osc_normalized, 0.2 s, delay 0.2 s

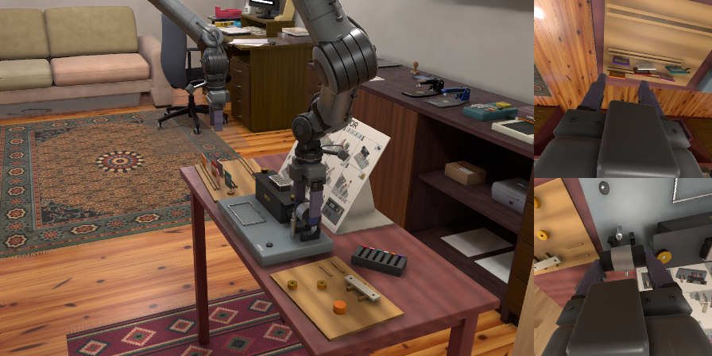R 214 -193 123, 0 0 -100, 17 99 0, 76. L 267 398 171, 0 0 -100, -27 -96 0, 59. Base. Camera -540 -1175 718, 50 77 -39, 84 -54 1

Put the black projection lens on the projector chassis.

[0.000, 0.000, -0.061, -0.006, 0.002, 0.000, -0.49, 0.000, 0.000, 0.000, 0.000, 0.000, 0.000, -0.26, 0.000, 0.000, 0.000]
